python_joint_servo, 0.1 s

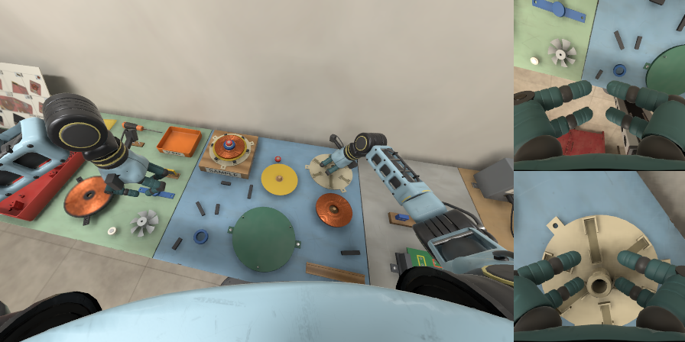R joints 25 39 -26 71 56 -65 59, 555 -332 25, 30 22 -93, 58 -82 0, 37, tips 19 -26 111, 19 27 111, -19 27 111, -19 -27 111. L joints 49 71 -47 133 84 -101 146, 357 256 251, 0 0 -100, 0 -100 0, 14, tips 19 15 109, 19 -15 109, -19 -15 109, -19 15 109. Torso joints 785. Base. Head -4 57. Camera 123 -4 672, 54 -3 -84, -6 -100 0
right.servo_j([0.432, 0.673, -0.450, 1.243, 0.971, -1.133, 1.021])
right.gripper.move(0.037)
right.move_thumb(0.019, -0.026, 0.111)
right.move_index(0.019, 0.027, 0.111)
right.move_middle(-0.019, 0.027, 0.111)
right.move_ring(-0.019, -0.027, 0.111)
left.servo_j([0.862, 1.243, -0.822, 2.318, 1.459, -1.761, 2.553])
left.gripper.move(0.014)
left.move_thumb(0.019, 0.015, 0.109)
left.move_index(0.019, -0.015, 0.109)
left.move_middle(-0.019, -0.015, 0.109)
left.move_ring(-0.019, 0.015, 0.109)
torso.move(0.785)
base.move(0.000, 0.000, 0.000)
head.move(-0.064, 0.995)

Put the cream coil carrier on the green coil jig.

right.servo_j([0.431, 0.668, -0.452, 1.232, 0.968, -1.124, 1.017])
right.move_thumb(0.019, -0.027, 0.111)
left.gripper.move(0.015)
left.move_index(0.019, -0.016, 0.109)
left.move_middle(-0.019, -0.016, 0.109)
left.move_ring(-0.019, 0.016, 0.109)
head.move(-0.061, 0.996)
